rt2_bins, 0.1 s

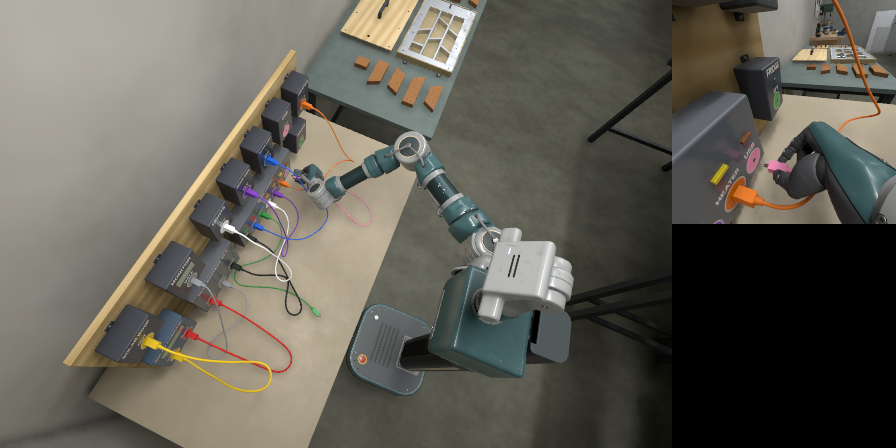R 670 -347 85, 64 -3 -77, -4 -100 0, 1, tips 15 35 124, 16 57 126, 6 45 63, -10 43 56, -22 41 51. Base. Camera 378 265 1211, 7 -40 -91, -93 -37 9

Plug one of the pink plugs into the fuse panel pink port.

0 128 128 128 128 128 128 255 128 128 128 128 128 128 128 128 128 128 128 128 128 128 128 128 128 128
